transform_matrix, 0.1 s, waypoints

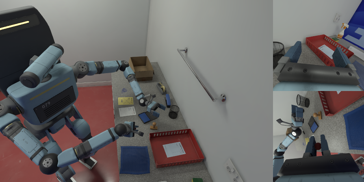R 637 226 225, 10 76 -64, 42 -62 -66, 16. L 681 517 173, 100 1 0, 1 -100 8, 94. Camera 1023 -359 1179, -42 62 -66, 81 59 4
right matrix: 0.903 0.419 0.099 0.637 0.204 -0.619 0.758 0.226 0.379 -0.664 -0.644 0.225; gripper: 0.016
left matrix: -0.004 0.006 1.000 0.681 0.082 -0.997 0.006 0.517 0.997 0.082 0.003 0.173; gripper: 0.094

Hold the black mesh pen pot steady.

right matrix: 0.903 0.418 0.099 0.637 0.203 -0.619 0.758 0.226 0.379 -0.664 -0.644 0.225; gripper: 0.000
left matrix: 0.083 0.354 0.932 0.663 0.073 -0.934 0.349 0.610 0.994 0.039 -0.104 0.125
